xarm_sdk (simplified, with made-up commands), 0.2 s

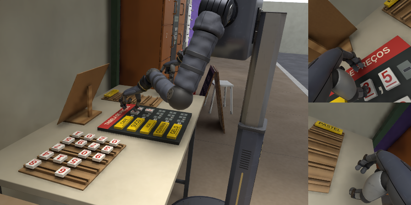R 457 -298 979, 12 21 -97, 99 -9 10, 43, tips 15 18 125, 24 75 126, 6 76 125, -10 40 66, -22 39 59. L 472 107 896, 9 0 -100, -98 -17 -9, 42, tips 12 -18 123, 24 -75 126, 6 -75 125, -10 -41 65, -22 -39 59. Base. Camera -164 1169 1344, 40 -86 -32, -89 -44 6
right.set_servo_cartesian([457.0, -298.2, 979.3, 174.2, -12.8, 85.9])
right.set_gripper_position(376)
right.move_thumb(15.4, 18.0, 124.7)
right.move_index(24.1, 75.5, 125.8)
right.move_middle(5.9, 75.6, 125.5)
right.move_ring(-9.6, 39.8, 66.2)
right.move_little(-21.5, 39.0, 59.5)
left.set_servo_cartesian([472.4, 106.5, 895.7, -175.0, -0.7, -80.3])
left.set_gripper_position(374)
left.move_thumb(12.2, -18.0, 123.4)
left.move_index(23.7, -75.4, 125.6)
left.move_middle(5.9, -75.0, 125.2)
left.move_ring(-10.1, -40.9, 64.9)
left.move_little(-21.6, -39.3, 58.9)
base.move(0.0, 0.0, 0.0)

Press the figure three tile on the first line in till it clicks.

right.set_servo_cartesian([459.6, -298.0, 978.7, 174.3, -12.7, 85.8])
right.set_gripper_position(378)
right.move_thumb(15.3, 18.0, 124.6)
right.move_index(24.0, 74.7, 125.8)
right.move_middle(6.0, 75.8, 125.4)
right.move_ring(-9.6, 39.9, 66.3)
right.move_little(-21.4, 39.0, 59.5)
left.set_servo_cartesian([471.5, 109.4, 899.6, -174.4, -0.2, -80.0])
left.set_gripper_position(366)
left.move_thumb(18.1, -18.9, 125.4)
left.move_index(23.7, -75.6, 125.6)
left.move_middle(5.8, -74.9, 125.2)
left.move_ring(-10.2, -40.1, 65.2)
left.move_little(-20.8, -38.6, 59.5)
base.move(-0.1, 0.0, 0.0)
